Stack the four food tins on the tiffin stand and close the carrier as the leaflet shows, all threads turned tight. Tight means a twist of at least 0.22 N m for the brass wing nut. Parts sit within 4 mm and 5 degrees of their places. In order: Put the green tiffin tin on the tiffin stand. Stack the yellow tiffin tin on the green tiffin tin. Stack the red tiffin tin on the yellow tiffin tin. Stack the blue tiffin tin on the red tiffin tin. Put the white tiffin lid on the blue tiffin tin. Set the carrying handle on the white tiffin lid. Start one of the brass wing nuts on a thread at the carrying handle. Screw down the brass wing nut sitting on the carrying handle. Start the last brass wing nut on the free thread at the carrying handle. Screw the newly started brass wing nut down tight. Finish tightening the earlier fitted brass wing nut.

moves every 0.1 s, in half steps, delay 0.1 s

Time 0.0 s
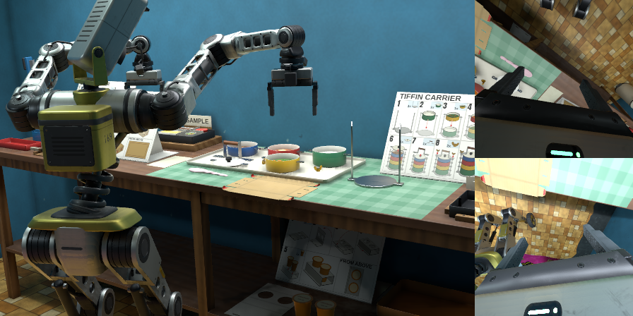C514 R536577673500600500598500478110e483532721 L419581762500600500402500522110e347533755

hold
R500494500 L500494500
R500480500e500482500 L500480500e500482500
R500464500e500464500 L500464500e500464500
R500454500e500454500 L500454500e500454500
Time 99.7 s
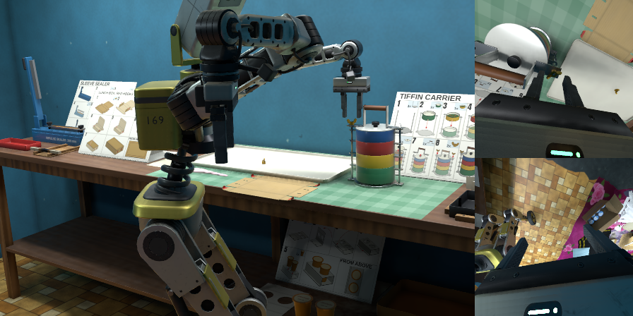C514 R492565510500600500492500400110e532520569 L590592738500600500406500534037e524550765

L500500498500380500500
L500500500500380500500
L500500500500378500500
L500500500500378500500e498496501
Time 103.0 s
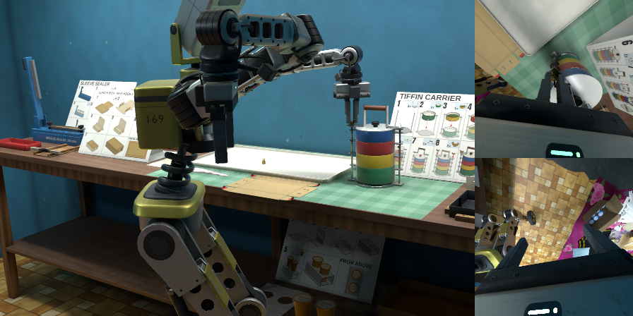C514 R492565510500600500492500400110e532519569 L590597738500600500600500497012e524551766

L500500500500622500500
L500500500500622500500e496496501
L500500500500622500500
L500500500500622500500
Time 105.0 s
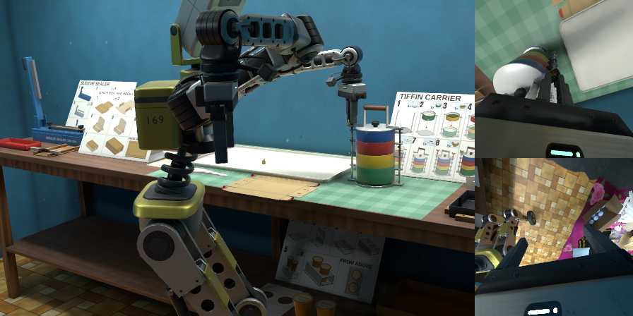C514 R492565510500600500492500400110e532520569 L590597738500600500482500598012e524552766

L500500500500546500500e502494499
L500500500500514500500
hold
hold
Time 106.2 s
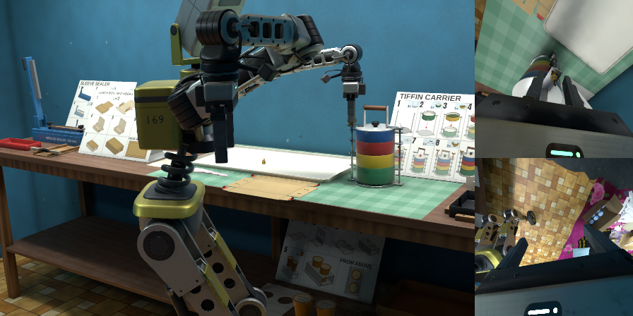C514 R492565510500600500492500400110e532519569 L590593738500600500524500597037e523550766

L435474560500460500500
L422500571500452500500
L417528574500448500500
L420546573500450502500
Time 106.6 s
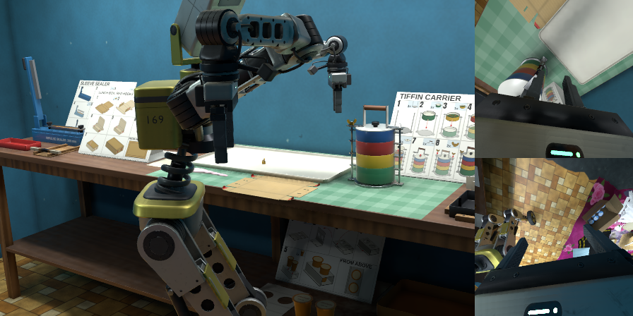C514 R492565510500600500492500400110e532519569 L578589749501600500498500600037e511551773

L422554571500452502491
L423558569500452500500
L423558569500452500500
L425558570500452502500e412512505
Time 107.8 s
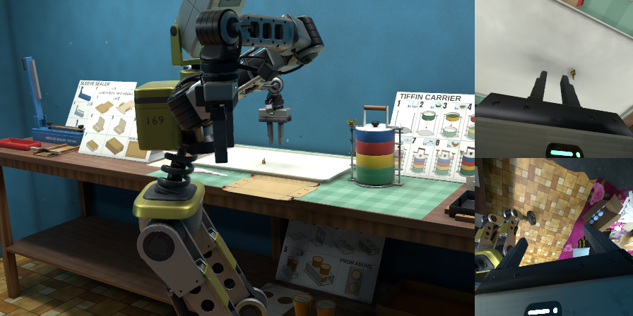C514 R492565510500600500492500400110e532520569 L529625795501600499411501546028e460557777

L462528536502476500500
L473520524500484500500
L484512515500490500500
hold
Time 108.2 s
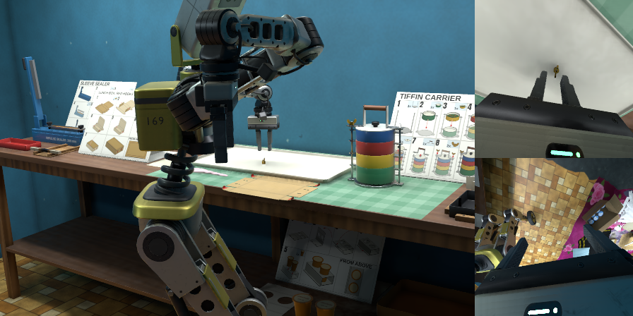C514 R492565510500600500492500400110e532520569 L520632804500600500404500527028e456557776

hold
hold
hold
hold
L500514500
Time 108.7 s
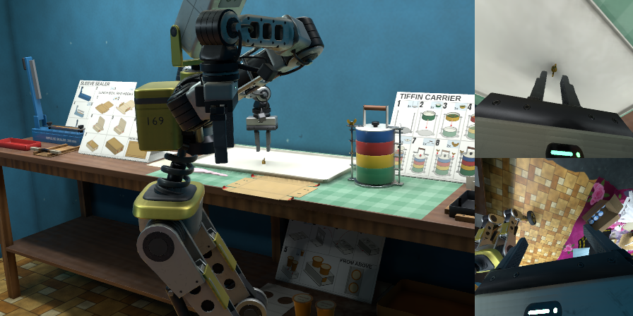C514 R492565510500600500492500400110e532520569 L519632804500600500403500525028e455557776

L500528500500502500500
L500536502
L500540500500502500500
L500538500
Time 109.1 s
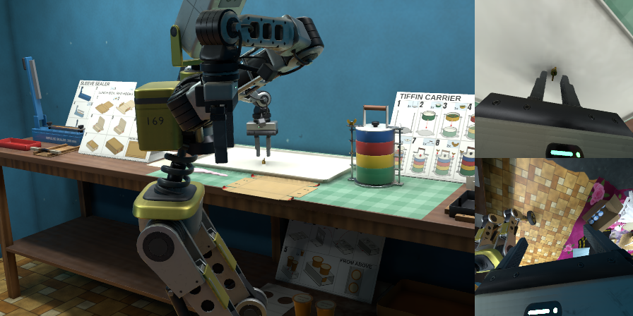C514 R492565510500600500492500400110e532520569 L519640805500600500404500527028e458558776

L500530500
L500516500
Le502506500
hold
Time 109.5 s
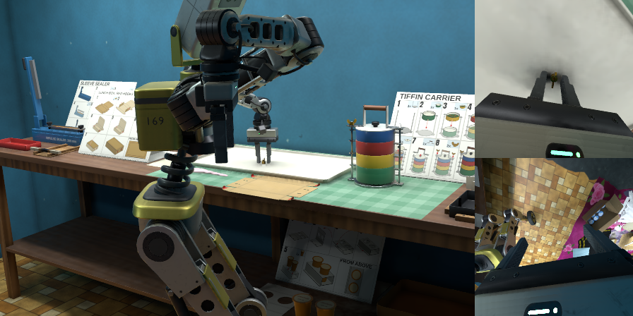C514 R492565510500600500492500400110e532520569 L519644804500600500404500527028e460558777

L500500500500500500472
hold
L500500500
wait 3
L502478499500498502500
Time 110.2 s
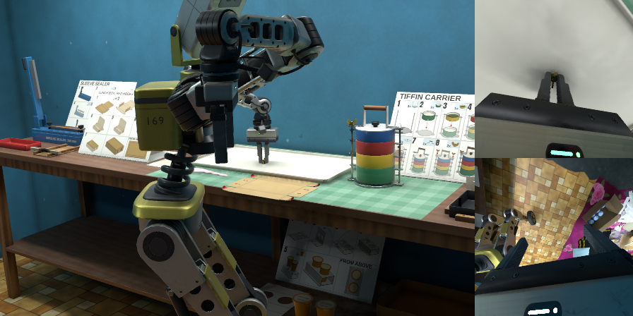C514 R492565510500600500492500400110e532520569 L519644805500600500404500527013e459558777

L508456492500490502500
L533450473500458500500e502498500
L562454452500426500500e521500507
L580460438500408502500e543502511
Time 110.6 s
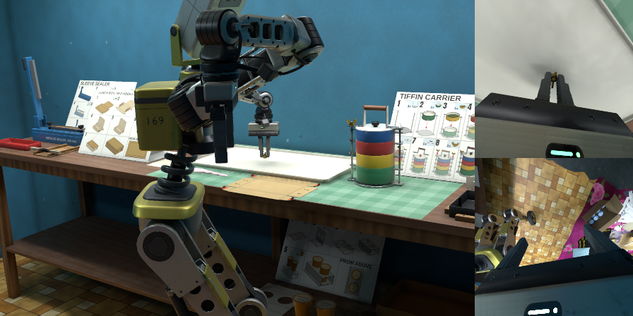C514 R492565510500600500492500400110e532520569 L524635801500600500400500506013e460557777

L583466432500402502500e552502513
L585468433502398500500e563500512
L583470432502396500500
L584468435500398500500
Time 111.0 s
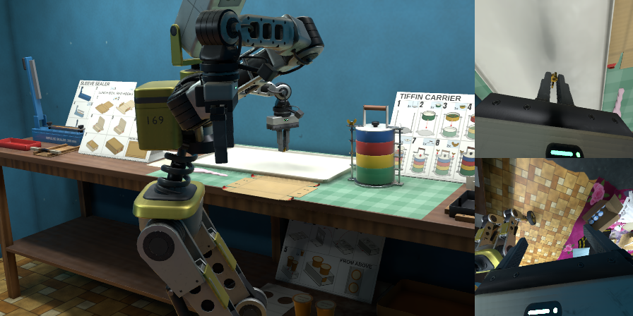C514 R492565510500600500492500400110e532520569 L541628786499600500422500438013e473557780

L578472437500404500500
L562478450500422500500
L544484464500446500500
L523492483500470498500
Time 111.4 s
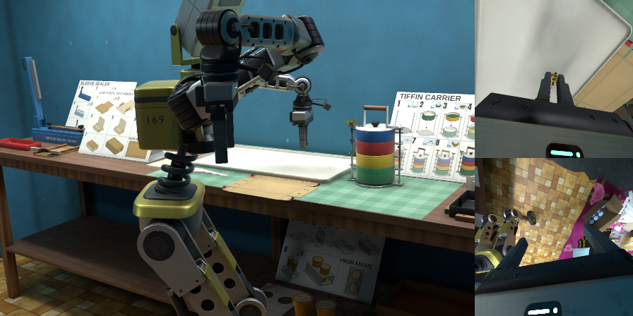C514 R492565510500600500492500400110e532520569 L555623775499600500469500405013e484556780

L507498496
L500500500
hold
hold
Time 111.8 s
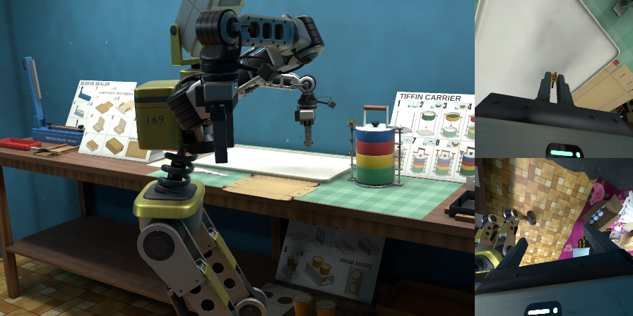C514 R492565510500600500492500400110e532520569 L558622772500600500481500402013e487556780

B505500493
B511500483
L502500499500500502500 B513500480
B508500488
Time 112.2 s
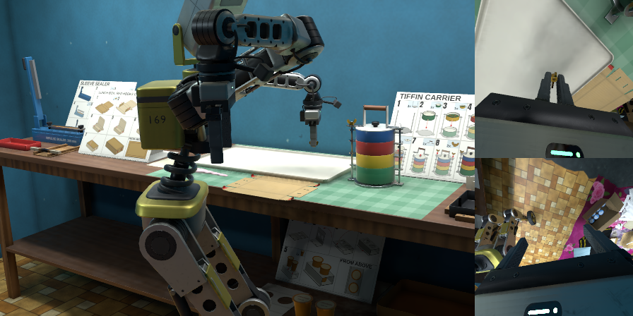C514 R490565509500600500488500401110e532520567 L564622769500600500478500402013e492556779

hold
hold
hold
hold
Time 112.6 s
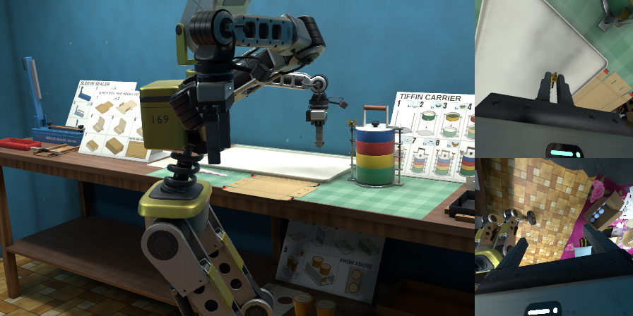C514 R489565508500600500487500401110e532520566 L567622768500600500477500403013e497556778

hold
hold
L510482492500488500500
L521460481500474500500
L535434468500460500500
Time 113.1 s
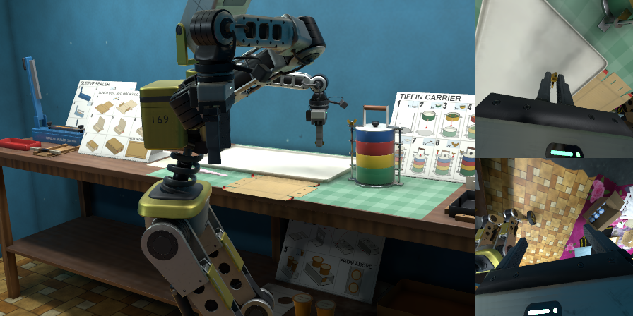C514 R490565508500600500487500401110e532520566 L569619767500600500483500401013e499556778

L545416460500448500500
L552406455500442500500
L553404453502440500500
L553404453502436500500
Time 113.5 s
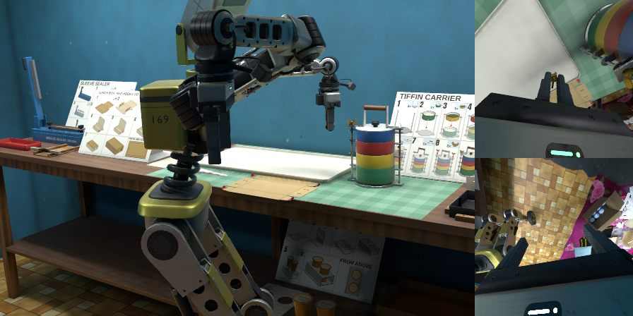C514 R490565508500600500487500401110e532520566 L577604759500600500516500401013e507554776

L555406452500434500500
L561412447500430500500e576462461
L566420442500424500500e578456452
L574442436500414500500e581460442
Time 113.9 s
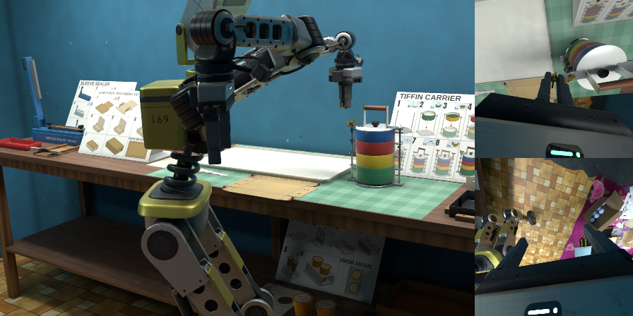C514 R490565508500600500487500401110e532520566 L589584749500600500561500421013e522548769

L580468429500406500500e583470432
L585488424502400500500e582476421
L587498423502398500500e576480412
L587510425500398498500
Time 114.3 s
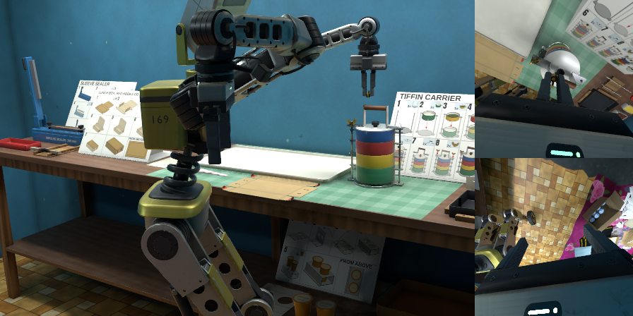C514 R490565508500600500487500401110e532520566 L605575733499600500597501476013e540541755

L582524430500404498500
L560546449500428498500
L539560469500456498500
L519556488500478498500
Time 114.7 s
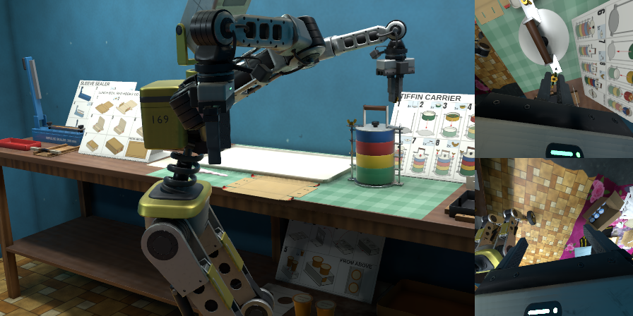C514 R490565508500600500487500401110e532520566 L621580718499600500591501541013e553540735

L507538496500492500500
L500518500
L500506500
hold
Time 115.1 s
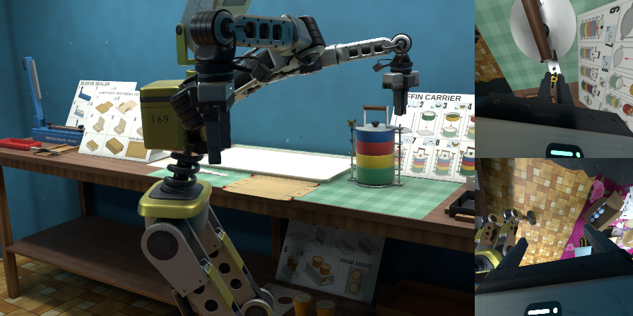C514 R490565508500600500487500401110e532520566 L624588717500600500586500550013e555544733

hold
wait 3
L500508500
L500514502
L500518502
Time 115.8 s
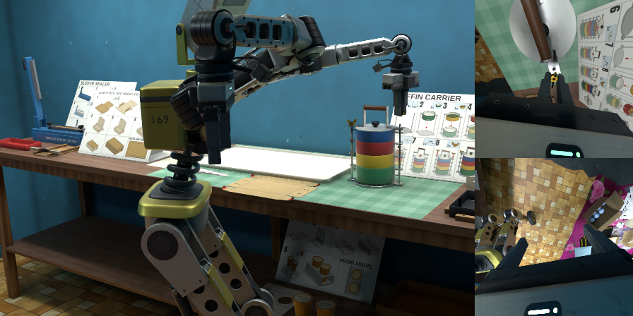C514 R490565508500600500487500401110e532520566 L624589717500600500587500550013e555544733

L498518500
L498518500
L500514500
L502514500
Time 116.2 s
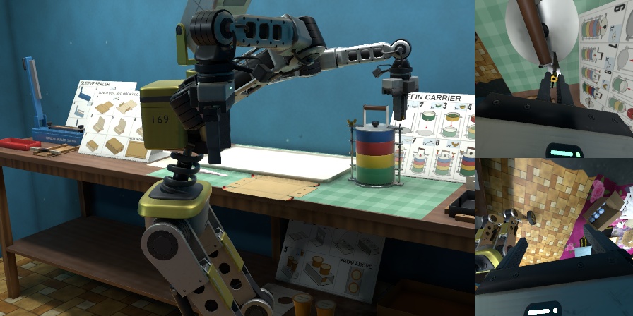C514 R490565508500600500487500401110e532520566 L624593717500600500587500550013e554546735

L500514500
L500514500
L500512502
hold
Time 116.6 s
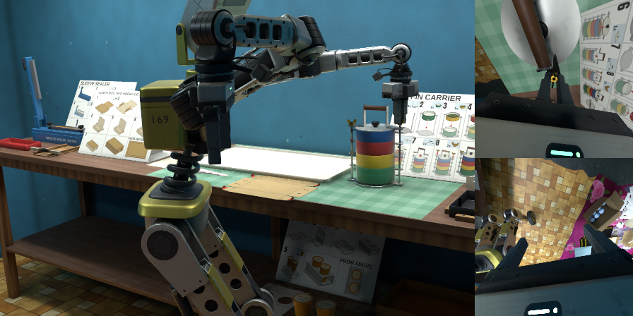C514 R490565508500600500487500401110e532520566 L624596717500600500587500550013e554547735

L500502500500508500500
L500500500500548500500
L498500500500592500500
L498500500500614498500
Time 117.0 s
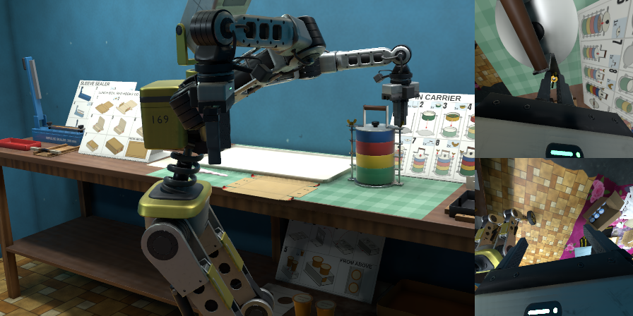C514 R490565508500600500487500401110e532520566 L624597717500600500593500537013e554548735

L498500501500620500500
L498500501500622500500
L498500501500620500500
L498500501500620500500
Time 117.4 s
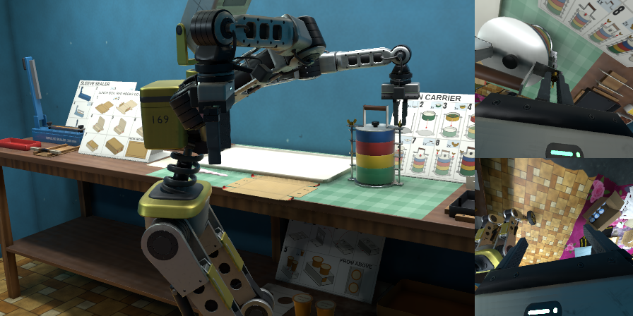C514 R490565508500600500487500401110e532520566 L624597717500600500588500453013e554548735

L498500501500620500500
L498498501500620500500
L498498501500620500500
L498498501500620500500
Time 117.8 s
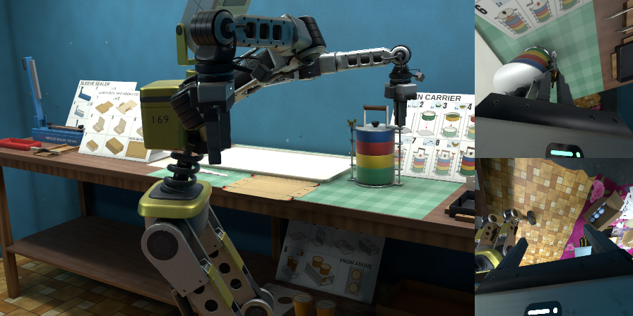C514 R490565508500600500487500401110e532520566 L624597717500600500520500402013e554549735

L498498501500620500500
L498498501500620500500
L498498501500620500500
L498498501500620500500
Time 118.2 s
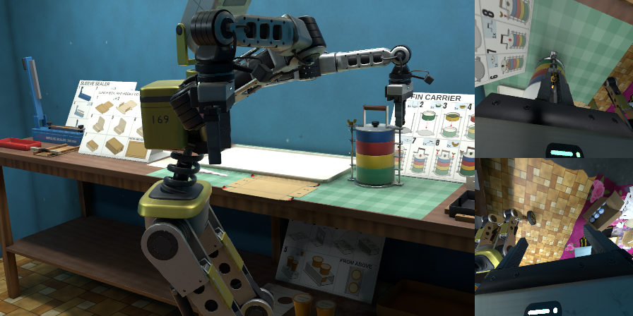C514 R490565508500600500487500401110e532520566 L624597717500600500437500423013e554549736

L500498502500620500500
L500498502500620500500
L500498502500620498500
L500498502500620498500
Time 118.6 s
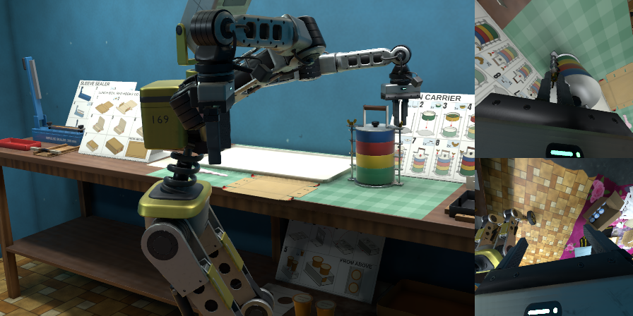C514 R490565508500600500487500401110e532520566 L624597717500600499401500511013e554549736

L500498502500620500500
L500498502502620500500
L500498502502620499500
L500498502500620498500
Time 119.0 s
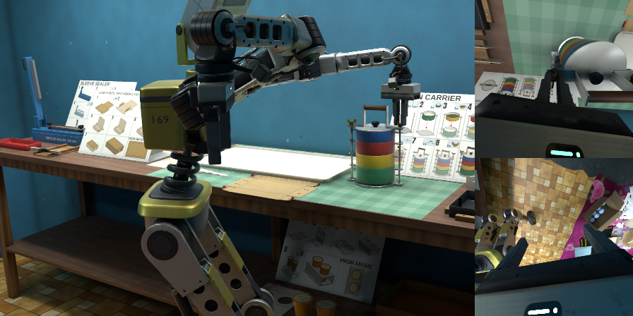C514 R490565508500600500487500401110e532520566 L624597717500600500437500578013e554549735

L500498502500612500500
L500498502500572500500
hold
hold
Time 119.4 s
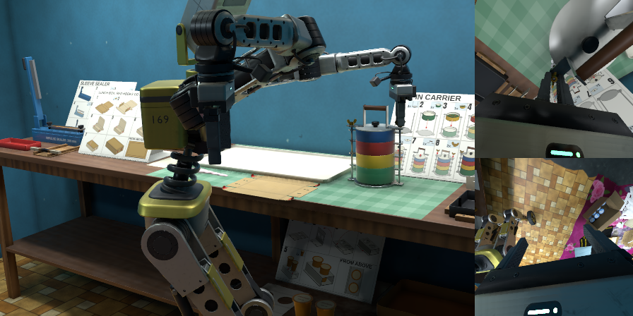C514 R490565508500600500487500401110e532520566 L624597717501600499506501600013e554550735

hold
L500498502502500500524
hold
hold
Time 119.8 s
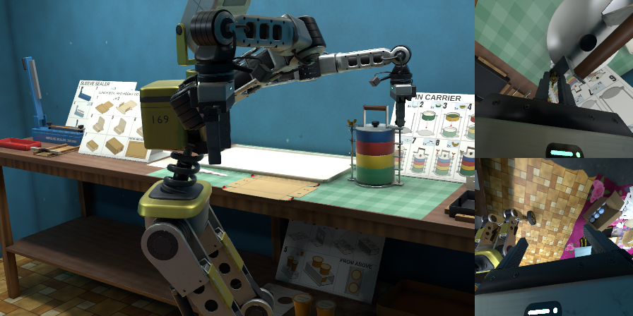C514 R490565508500600500487500401110e532520566 L624597717500600500509500600032e554550735

hold
L500494498500472500500
L500482498500424500500e499486498
L499474498500392500500e499482498
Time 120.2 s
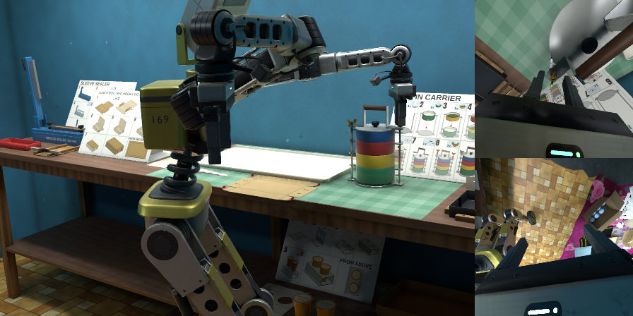C514 R490565508500600500487500401110e532520566 L624595717500600500483500599037e554548735

L498478500500382500500e499484498
L500488502500378500500
L500494500498378500500
L500498500498380500500
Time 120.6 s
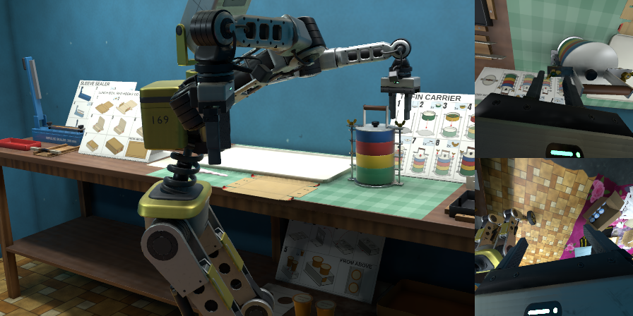C514 R490565508500600500487500401110e532520566 L624592717500600500419500558037e554546735

L500500500500380500500
L500502500500378500500
L500500500500378500500
L500500502500378500500
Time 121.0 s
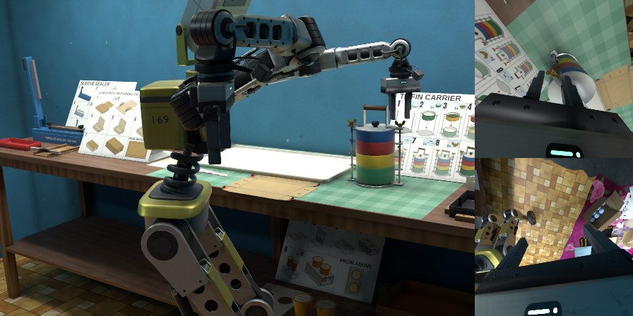C514 R490565508500600500487500401110e532520566 L624592717501600500404501473037e554546735

L500500500500380500500
L500500500500380500500
L500500500500380500500
L500500500500378500500
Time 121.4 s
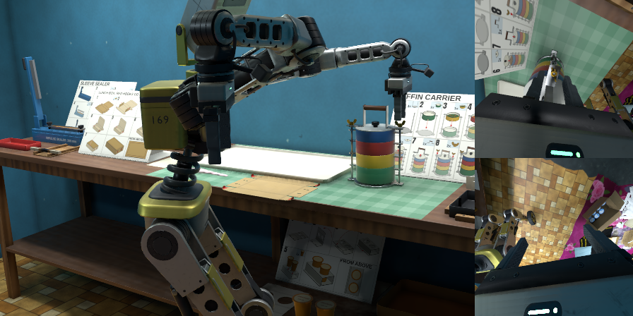C514 R490565508500600500487500401110e532520566 L624592717500600500471500404037e554546735

L500500498500378500500
L500500500500380500500
L500500500498380500500
L500500500498378500500
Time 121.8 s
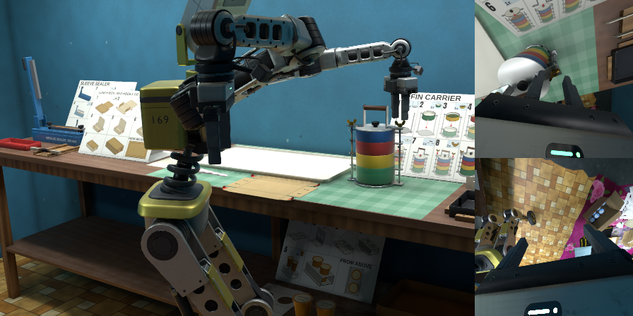C514 R490565508500600500487500401110e532520566 L624592717500600500547500412037e554546735

L500500500500378500500
L500500500500380502500
L500500500500380502500
L500500500500378500500
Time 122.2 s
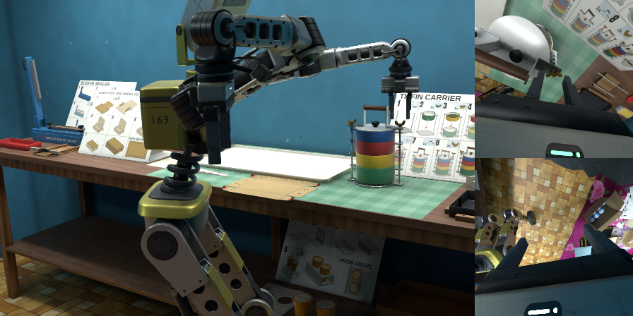C514 R490565508500600500487500401110e532520566 L624592717500600500598500481037e554546735

L500500500500378500500
L500508500500380500500e500496502
L500526500500380502500
L500530500500406500500
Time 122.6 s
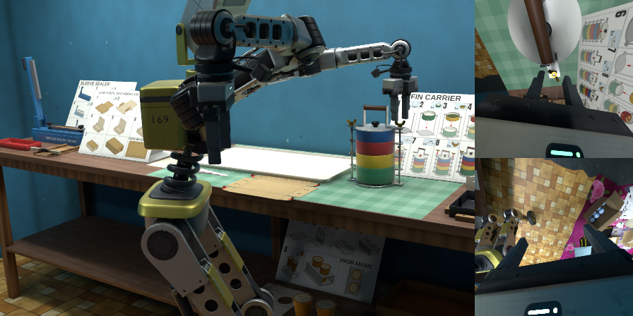C514 R490565508500600500487500401110e532520566 L624593717500600500576500565037e554546735

L500520500500452500500
hold
hold
hold
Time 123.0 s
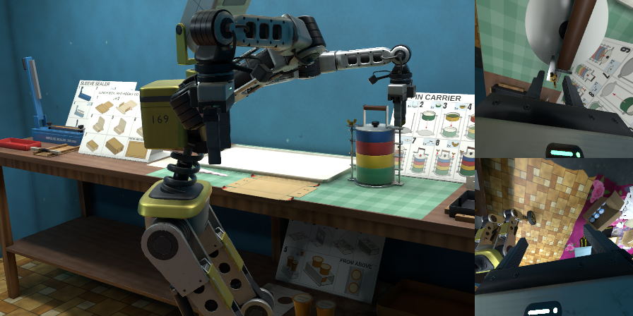C514 R490565508500600500487500401110e532520566 L624597717500600500551500586037e554547735

hold
hold
L500498500
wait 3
L500500500500500500463
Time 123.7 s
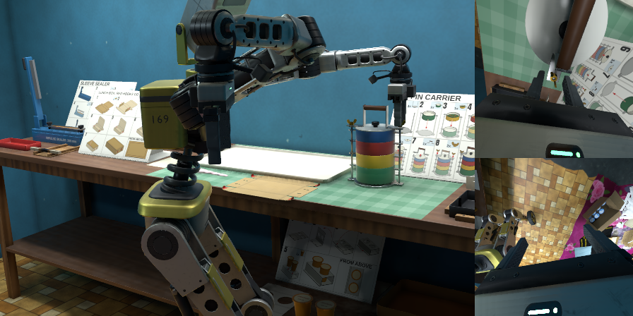C514 R490565508500600500487500401110e532520566 L624596717500600500552500586037e554547735

hold
hold
L500500500
L500500500500526500500
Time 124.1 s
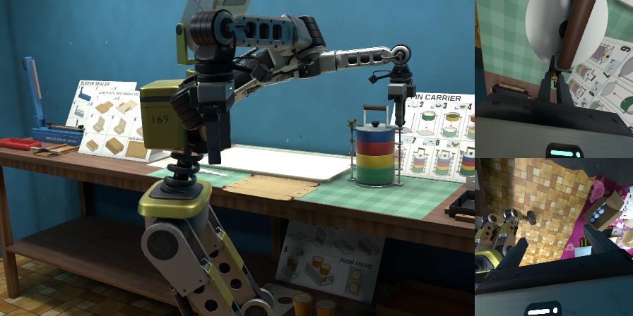C514 R490565508500600500487500401110e532520566 L624596717500600500552500586012e554547735

L500500500500574500500
L500500500500608500500
L500500500500620500500
L500500500500622500500
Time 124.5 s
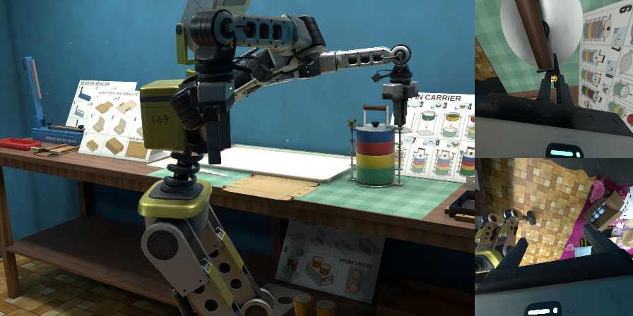C514 R490565508500600500487500401110e532520566 L624596717500600500590500544012e554548735

L500500500500622500500
L500500500500622500500
L500500500500622500500
L500500500500622500500
